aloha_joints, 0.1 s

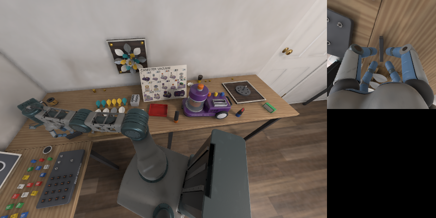R joints 40 -56 85 5 29 90 71, 717 6 94, 0 0 -100, 11 -99 0, 39, tips 0 -29 157, 29 0 157, 0 29 157, -29 0 157. Torso joints 581. Base. Head -69 52. Camera -33 93 786, 22 -57 -79, -93 -36 0
[0.706, -0.983, 1.484, 0.086, 0.503, 1.574, 1.231, 0.24, 0.000, -0.029, 0.157, 0.029, 0.000, 0.157, 0.000, 0.029, 0.157, -0.029, 0.000, 0.157, 0.581, 0.000, 0.000, 0.000, -1.204, 0.907]

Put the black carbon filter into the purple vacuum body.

[0.700, -0.975, 1.511, 0.058, 0.502, 1.574, 1.230, 0.25, 0.000, -0.029, 0.157, 0.030, 0.000, 0.157, 0.000, 0.029, 0.157, -0.030, 0.000, 0.157, 0.580, 0.000, 0.000, 0.000, -1.204, 0.907]
